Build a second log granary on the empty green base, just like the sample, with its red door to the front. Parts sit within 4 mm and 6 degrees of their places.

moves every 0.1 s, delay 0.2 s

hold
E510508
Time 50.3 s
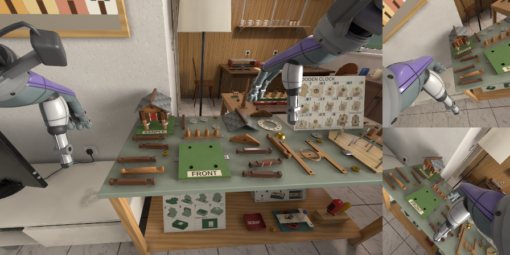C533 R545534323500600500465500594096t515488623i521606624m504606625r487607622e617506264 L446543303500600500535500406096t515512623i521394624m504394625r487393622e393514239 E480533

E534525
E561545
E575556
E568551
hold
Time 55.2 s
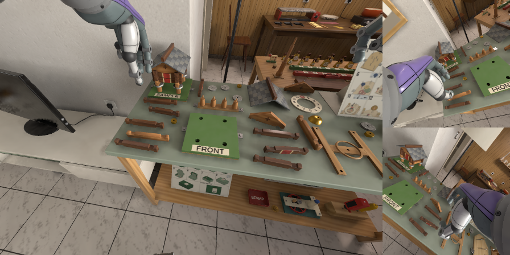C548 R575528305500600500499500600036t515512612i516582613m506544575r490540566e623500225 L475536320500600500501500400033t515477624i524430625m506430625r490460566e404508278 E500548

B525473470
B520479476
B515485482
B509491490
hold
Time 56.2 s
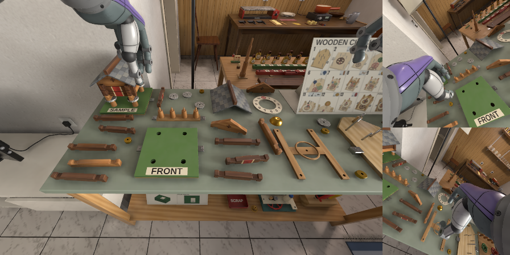C548 R575528305500600500499500600036t515512612i516582613m506544575r490540566e623499225 L475536320500600500501500400033t515477624i524430625m506430625r490460566e404508278 E500548

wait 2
R501500501
R504499503501501501500
R509498506502502503500
R515497509504504505500
R520498512505505506500
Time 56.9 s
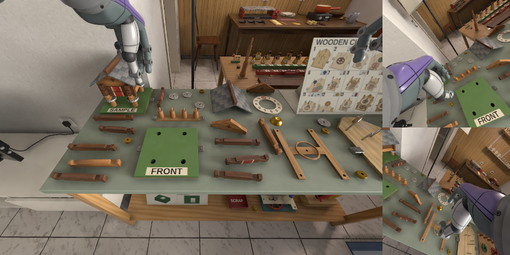C548 R575528305499600500500500600036t515512612i516582613m506544575r490540566e623500225 L475536320500600500501500400033t515477624i524430625m506430625r490460566e404508278 E500548

R525499515505506507500
R529501518506507508500
R532505521506508510500e507535504
R533510524505508510500e505536508
R532515527505508511500e503542514
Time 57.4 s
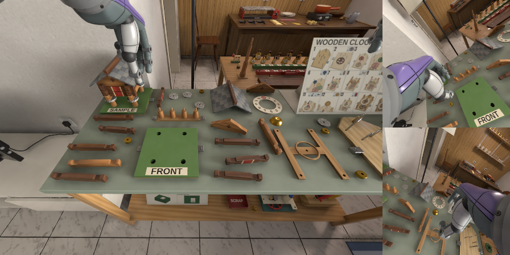C548 R588527314486598511511491599036t515512612i516582613m506544575r490540566e628517227 L475536320500600500501500400033t515477624i524430625m506430625r490460566e404508278 E500548

R529523529504508511500e500547519
R525529533502508511500e495549526
R517535538501506511500e490548533
R506539542500504510500e484545538
R494544546498503508500e478543543
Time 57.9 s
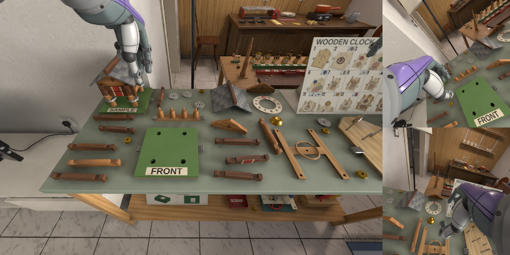C548 R602538330467592520527489596036t515512612i516582613m506544575r490540566e626541239 L475536320500600500501500400033t515477624i524430625m506430625r490460566e404508278 E500548

R481544549496501506500e472537547
R467543550495499505500e467530549
R454539550495497503500e461525551
R444532548496495500500e457517550
R435526545496493497500e453508549
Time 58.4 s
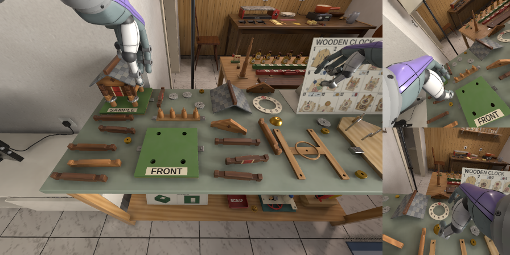C548 R592560354455588514529500596036t515512612i516582613m506544575r490540566e610559264 L475536320500600500501500400033t515477624i524430625m506430625r490460566e404508278 E500548

R429518541496492495500e450500547
R424511537496492492500e447493545
R425504530497492490500e448488539
R427498524499491488500
R433493518500491487500
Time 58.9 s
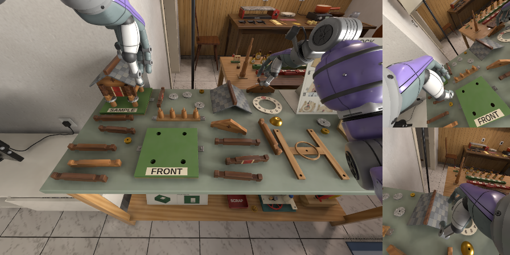C548 R557571375462592500516507599036t515512612i516582613m506544575r490540566e583558288 L475536320500600500501500400033t515477624i524430625m506430625r490460566e404508278 E500548

R438489514501492487500
R445487510502493487500
R454487506502495488500
R460486503503495489500
R468488501503496490500
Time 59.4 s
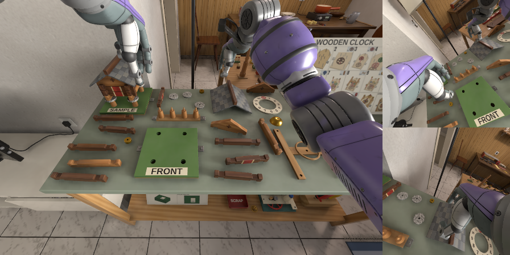C548 R525567383485599496502504600036t515512612i516582613m506544575r490540566e560546299 L475536320500600500501500400033t515477624i524430625m506430625r490460566e404508278 E500548

R475490501503497492500
R483492500502498494500
R491495500
R496498500500500499500
hold
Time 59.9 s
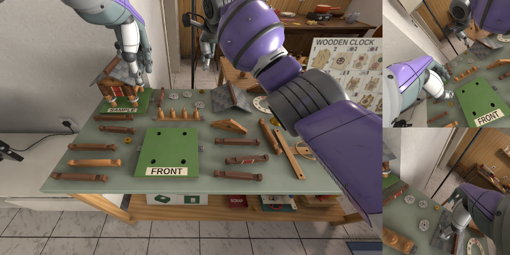C548 R511561384500600500497500600036t515512612i516582613m506544575r490540566e550540300 L475536320500600500501500400033t515477624i524430625m506430625r490460566e404508278 E500548

hold
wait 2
L498501501500501499500
L495502503499503499500e494511499
L490503505499505498500e492520499
L484504508499506497500e488529497
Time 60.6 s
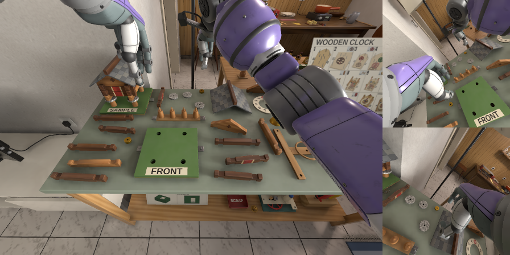C548 R511561384500600500497500600036t515512612i516582613m506544575r490540566e550540300 L475536320501600500500500400033t515477624i524430625m506430625r490460566e403508278 E500548

L477506510499506497500e484532493
L470509511499506498500e484534489
R500500500 L464510511500506499500e481535484
L460512509501505500500e483534482
L458512508502504502500e483529479
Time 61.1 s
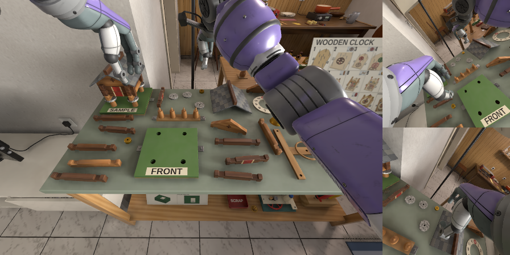C548 R511561384500600500497500600036t515512612i516582613m506544575r490540566e550540300 L463539325505600498489498401033t515477624i524430625m506430625r490460566e395526273 E500548

L460512506501502503500e486523480
L465509503501501503500e489517482
L474507501501501503500e492512486
L484504501e496507492
L493502501
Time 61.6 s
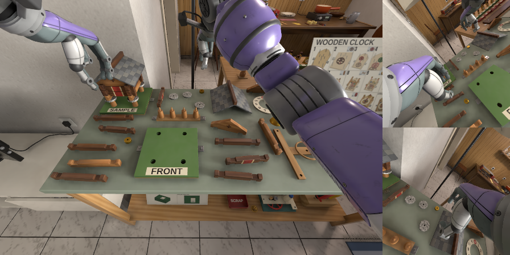C548 R511561384500600500497500600036t515512612i516582613m506544575r490540566e550540300 L443545328502600500483500401033t515477624i524430625m506430625r490460566e388538263 E500548

L499501500500500501500
hold
hold
L507505504500501500500
L516511510500503500500
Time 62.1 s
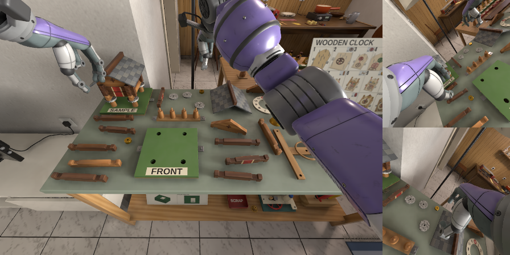C548 R511561384500600500497500600036t515512612i516582613m506544575r490540566e550540300 L440546328500600500483500401033t515477624i524430625m506430625r490460566e388539263 E500548

L527519517500504500500
L536525522500506500500
L541528525500507500500
L542530526500507500500
L542530526500507500500
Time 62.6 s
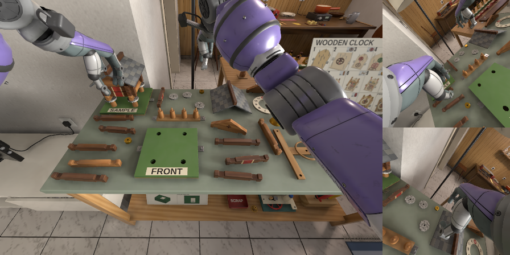C548 R511561384500600500497500600036t515512612i516582613m506544575r490540566e550540300 L450554334500600500477500403033t515477624i524430625m506430625r490460566e394543270 E500548

L541529526501507500500
L542529526501507499500
L543530526501507499500e532511519
L541529525501507500500e532508518
L540529525501507500500
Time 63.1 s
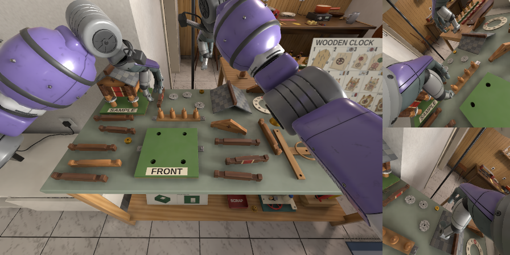C548 R511561384500600500497500600036t515512612i516582613m506544575r490540566e550540300 L475571350500600499463499407033t515477624i524430625m506430625r490460566e414552285 E500548

L536530522501506500500
L529529518501505500500
L516522510
L506516504
L501508501
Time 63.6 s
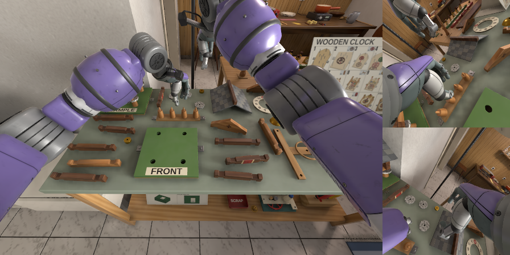C548 R511561384500600500497500600036t515512612i516582613m506544575r490540566e550540300 L493585361499600499453499412033t515477624i524430625m506430625r490460566e428556291 E500548

L500503501500500499500
hold
hold
hold
L499507500
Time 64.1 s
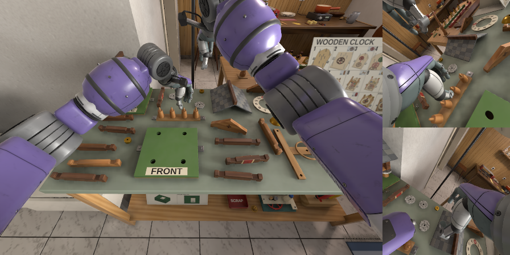C548 R511561384500600500497500600036t515512612i516582613m506544575r490540566e550540300 L494589362500600500453500412033t515477624i524430625m506430625r490460566e429557290 E500548

L498514500
L498518501
L499519501
L500519500
L500517500t500498500i500503500m500503500
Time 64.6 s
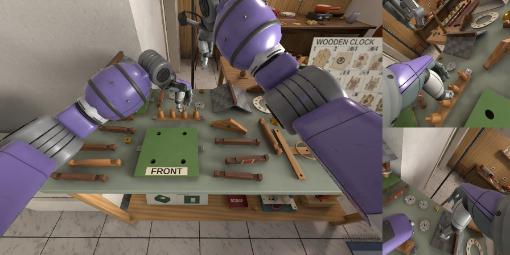C548 R511561384500600500497500600036t515512612i516582613m506544575r490540566e550540300 L493594362500600500453500412033t515477624i524430625m506430625r490460566e429560289 E500548

L500513500t500495500i500505500m500505500
L500510499i500505500m500505500
L500506500t500496500i500505500m500505500
Lt500496500i500505500m500505500
L500500500t500496500i500505500m500505500
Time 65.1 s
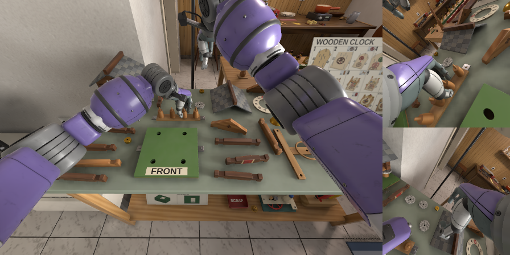C548 R511561384500600500497500600036t515512612i516582613m506544575r490540566e550540300 L493602362500600500453500412023t515473624i524435625m506435625r490460566e429563288 E500548

Lt500501500i500506500m500505500
Lt500495499i499503499m500502499
Lt501487496i499504498m500504497r500500497
Lt502480494i498506497m500505496
Lt502483495m500506497r500500497
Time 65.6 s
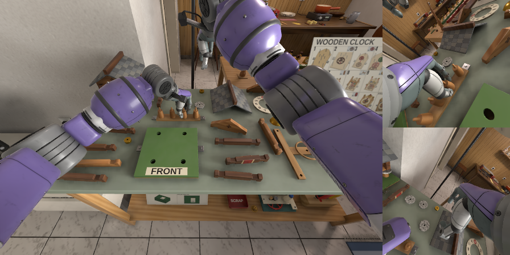C548 R511561384500600500497500600036t515512612i516582613m506544575r490540566e550540300 L493602362500600500453500412018t515472625i524439626m506439625r490460566e429563288 E500548

Lt501484495i498509497m500508497r500500497
Li499510497
L500498500r500500497
L500495500
L500489500t502484495r500499497
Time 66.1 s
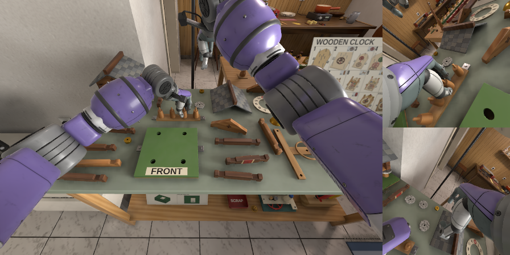C548 R511561384500600500497500600036t515512612i516582613m506544575r490540566e550540300 L493602362500600500453500412016t515469624i524438625m506439625r490460561e429563288 E500548

L500483500
L500475500e498486505
L500470500r500499499
L500472500500501501500
L500480500
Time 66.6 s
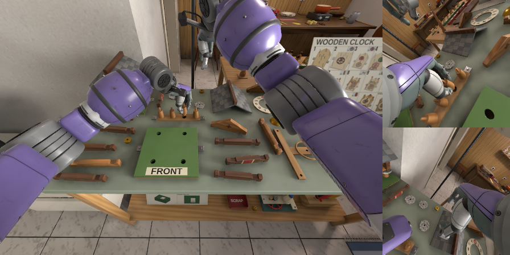C548 R511561384500600500497500600036t515512612i516582613m506544575r490540566e550540300 L493593362500600500453500412016t515469624i524439625m507439625r490459557e428558290 E500548

L501489500500500500500r500499499
hold
L500500500
hold
R500501500 L500500499
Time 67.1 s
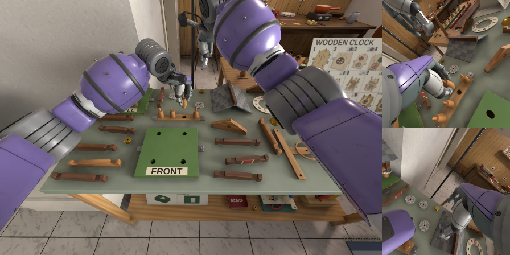C548 R511561384500600500497500600036t515512612i516582613m506544575r490540566e550540300 L493586362500600500453500412016t515469624i524439625m507439625r490457556e428556291 E500548

R500508500 L500499490
R500518500 L501498479
R500531500 L502496464501500499500
R500542500 L502496452501500499500
R500547500 L502500453e480508487
R500547500501500500500 L502507463500500499500e485507489
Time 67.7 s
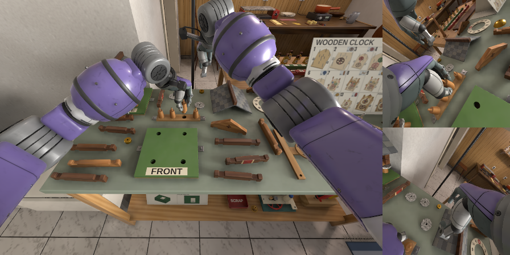C548 R511571384500600500497500600036t515512612i516582613m506544575r490540566e550545299 L494585350501600501453501412016t515469624i524439625m507439625r490457556e424558288 E500548

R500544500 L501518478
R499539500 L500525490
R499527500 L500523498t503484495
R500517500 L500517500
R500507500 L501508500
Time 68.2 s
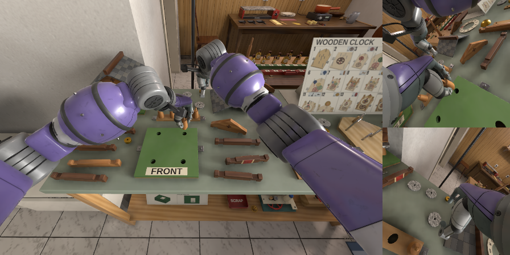C548 R511593384500600500497500600036t515512612i516582613m506544575r490540566e551557296 L494592337502600502453502412016t515469624i524439625m507439625r490457556e417564282 E500548

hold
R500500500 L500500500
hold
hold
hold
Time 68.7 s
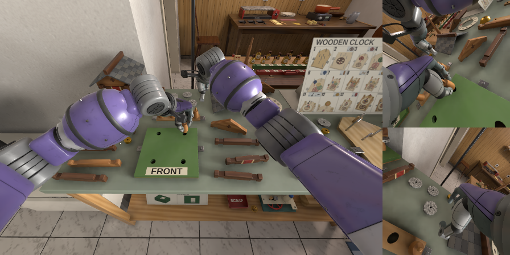C548 R511596384500600500497500600036t515512612i516582613m506544575r490540566e551559295 L494595337502600501453502412016t516469624i524439625m507439625r490457556e417566281 E500548

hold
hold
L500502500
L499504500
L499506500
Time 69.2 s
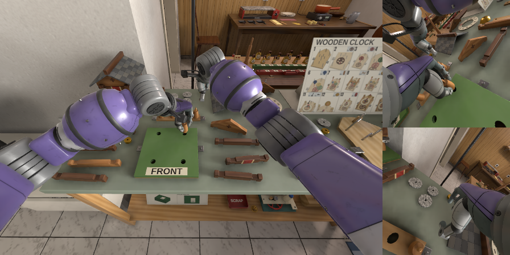C548 R511596384500600500497500600036t515512612i516582613m506544575r490540566e551559295 L494596337502600502453502412016t516469624i524439625m507439625r490457556e417566281 E500548

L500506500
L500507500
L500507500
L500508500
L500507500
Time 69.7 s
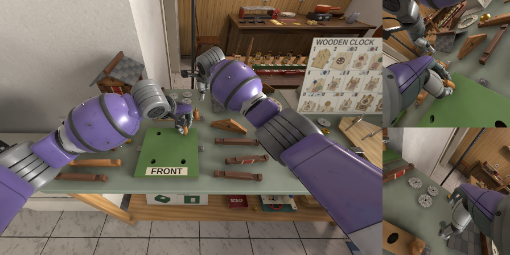C548 R511596384500600500497500600036t515512612i516582613m506544575r490540566e551559295 L494599337502600501453502412016t516469624i524439625m507439625r490457556e417567279 E500548

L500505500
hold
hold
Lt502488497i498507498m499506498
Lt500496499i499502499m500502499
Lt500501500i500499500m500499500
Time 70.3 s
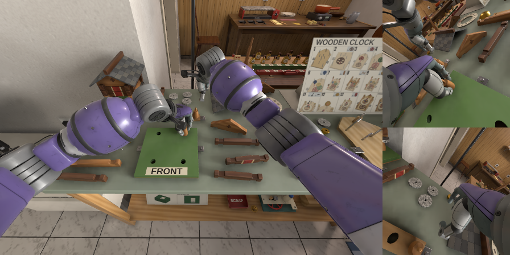C548 R511596384500600500497500600036t515512612i516582613m506544575r490540566e551559295 L494601337502600502453502412016t516469624i524438625m506439625r490457556e417568279 E500548

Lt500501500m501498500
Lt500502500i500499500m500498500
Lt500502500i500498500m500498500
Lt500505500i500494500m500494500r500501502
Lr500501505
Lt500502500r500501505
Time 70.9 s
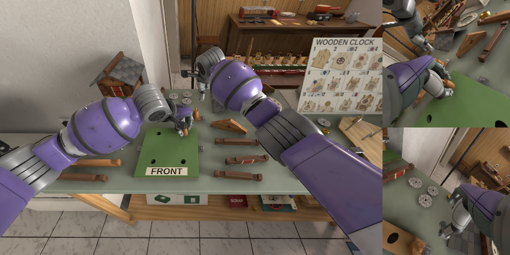C548 R511596384500600500497500600036t515512612i516582613m506544575r490540566e551559295 L494601337502600501453502412022t516473624i524435626m506436625r490457556e417568279 E500548

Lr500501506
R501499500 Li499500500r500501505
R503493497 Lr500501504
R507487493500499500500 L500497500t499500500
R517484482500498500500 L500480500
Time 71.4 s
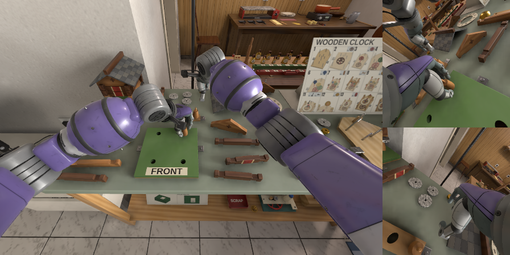C548 R511595383500600500497500600036t515512612i516582613m506544575r490540566e552559295 L494601337502600501453502412030t516476624i524431626m507431625r490460565e417568279 E500548

R529484471500498500500 L500465501
R537485463499497500500 L500467502
R539487460499497500500 L497478506t500501500i500499500m500499500
R539489458499497500500e549510477 L490485518
R539489459499497500500 L483488531499500501500
